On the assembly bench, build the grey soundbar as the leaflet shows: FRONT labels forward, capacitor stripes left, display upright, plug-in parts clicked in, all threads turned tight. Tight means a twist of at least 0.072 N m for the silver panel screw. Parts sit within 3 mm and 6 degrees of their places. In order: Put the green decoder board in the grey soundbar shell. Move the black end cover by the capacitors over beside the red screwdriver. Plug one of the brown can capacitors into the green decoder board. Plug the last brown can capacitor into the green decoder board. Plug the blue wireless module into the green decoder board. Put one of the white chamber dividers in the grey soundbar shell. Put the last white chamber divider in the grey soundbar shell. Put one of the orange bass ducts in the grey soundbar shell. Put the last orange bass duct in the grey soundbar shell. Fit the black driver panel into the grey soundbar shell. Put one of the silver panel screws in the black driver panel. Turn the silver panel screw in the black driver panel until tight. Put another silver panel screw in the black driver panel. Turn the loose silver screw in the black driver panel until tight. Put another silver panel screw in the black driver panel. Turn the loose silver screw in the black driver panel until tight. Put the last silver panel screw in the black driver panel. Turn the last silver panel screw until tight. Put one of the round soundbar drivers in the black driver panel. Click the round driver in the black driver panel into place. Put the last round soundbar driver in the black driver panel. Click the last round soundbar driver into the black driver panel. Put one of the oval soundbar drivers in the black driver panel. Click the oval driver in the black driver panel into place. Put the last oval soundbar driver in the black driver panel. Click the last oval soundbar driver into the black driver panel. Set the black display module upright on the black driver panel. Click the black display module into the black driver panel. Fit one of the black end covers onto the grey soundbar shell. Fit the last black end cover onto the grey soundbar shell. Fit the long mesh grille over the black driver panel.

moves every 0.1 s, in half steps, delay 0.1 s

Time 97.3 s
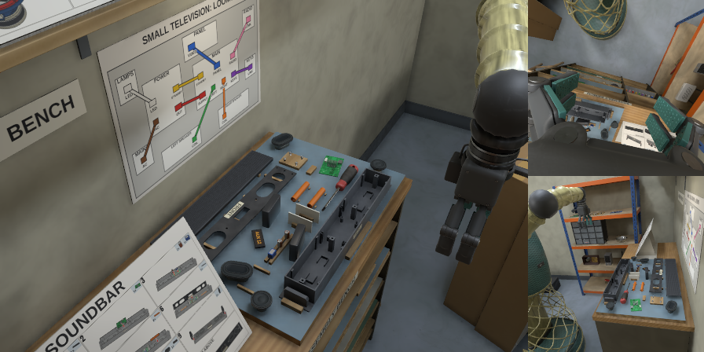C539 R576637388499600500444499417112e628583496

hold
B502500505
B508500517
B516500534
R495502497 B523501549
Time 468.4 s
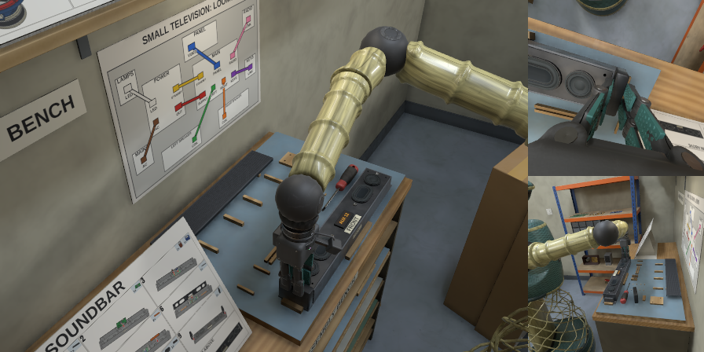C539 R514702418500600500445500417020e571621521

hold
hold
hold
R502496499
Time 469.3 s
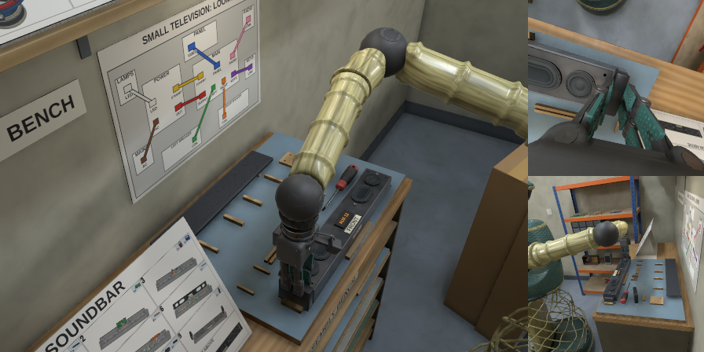C539 R514702418500600500445500417026e571622521

hold
R500496500
R503480505500502500500
R506462515500506500500
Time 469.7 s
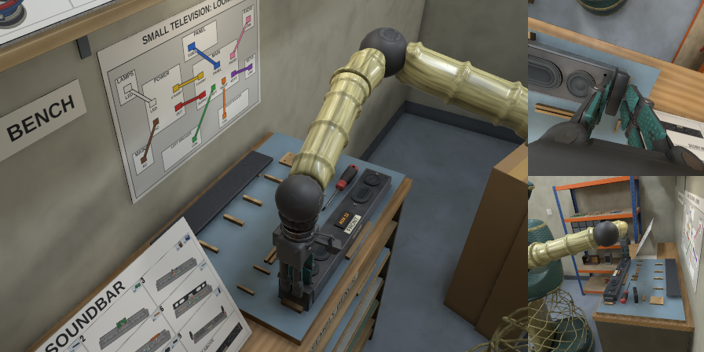C539 R514700418500600501444501417027e571621521

R514464542500514500500
R520476571500524500503
R525490591500530500500
R528496601500534500504
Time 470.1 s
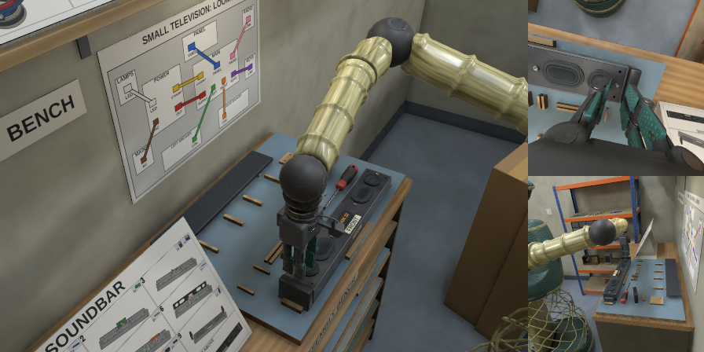C539 R517695429500600501434500425030e580617532

R529496603499536498500e568502584
R529496605499536498500e572504582
R528500606500536500500e573504576
R527500604502536499503e571506568
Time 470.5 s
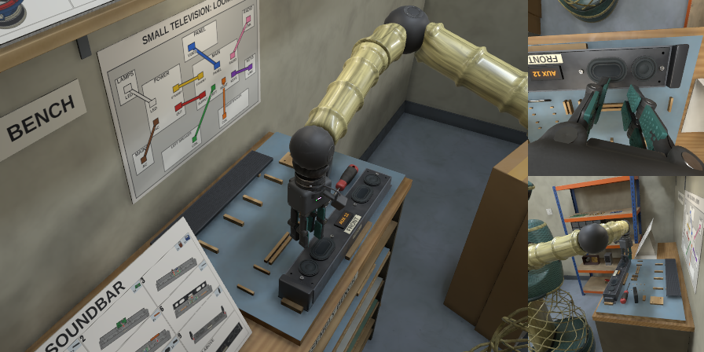C539 R523694452500600499417500445032e595618550

R528498603502536499500
R528498603502536499500
R529500605500536500500
R529502605500536500503
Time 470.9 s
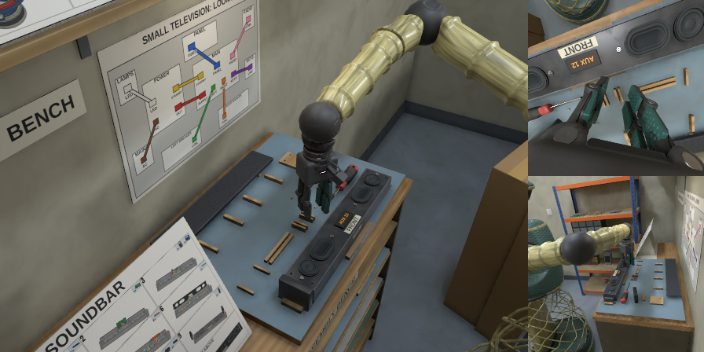C539 R530694477500600499404499473035e612619564

R529502603502536499500e581518554
R529504603501536497500
R529504603501536497500
R529504603502536499503
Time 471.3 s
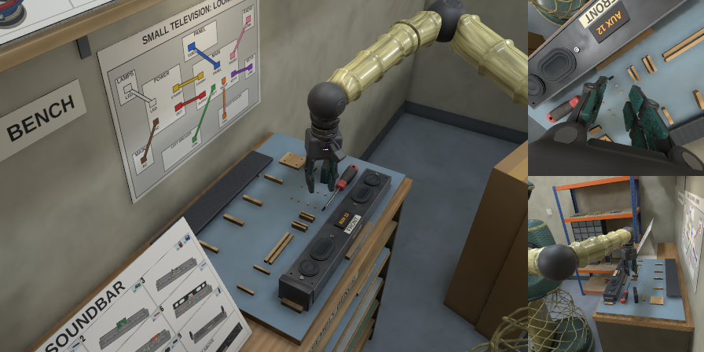C539 R537695500500600499400500499038e630623574

R528504601502536499500
R527504597500534500500
R522504583500528500500e563524525
R517502566503522501500e548518517
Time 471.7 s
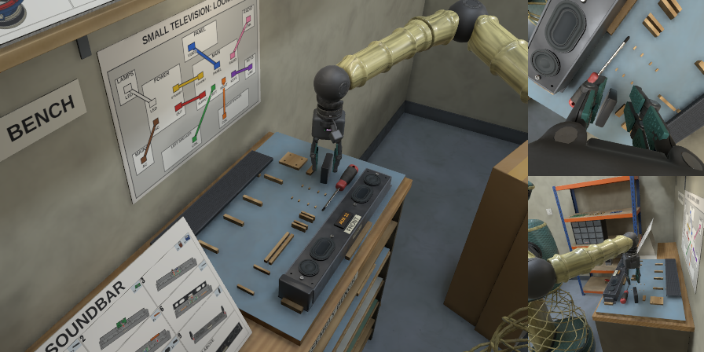C539 R542696519500600498402500522041e646628581

R511500542502516499500e528514510
R508498523502508499500e516506505
R503500510502504499500
R500500504
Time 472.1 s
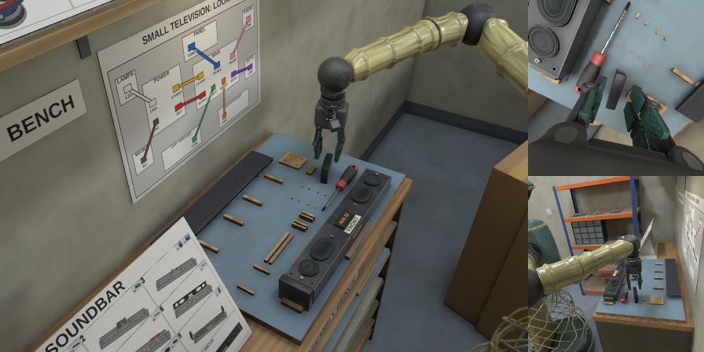C539 R545697527500600499405500531041e651629583

hold
hold
hold
R500516500500500500490
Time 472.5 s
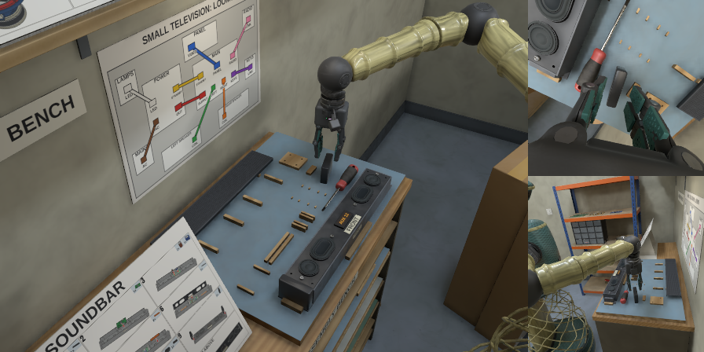C539 R544697528500600499405500532041e651629583

R501530502
R501532502
R500524500
hold
